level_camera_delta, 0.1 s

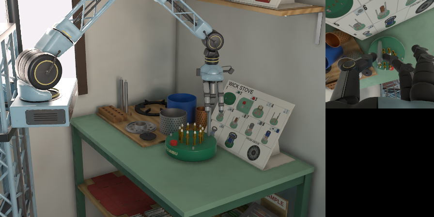R 214 697 2001, 0 100 1, 11 1 -99, 13, tips 0 -20 175, 30 94 176, 0 17 178, -30 94 176. Base. Camera 1717, 0 34 94, 100 -1 0

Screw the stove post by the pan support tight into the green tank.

R499500501500547500487t500502500i500500500m500498499r500501500 B500500500
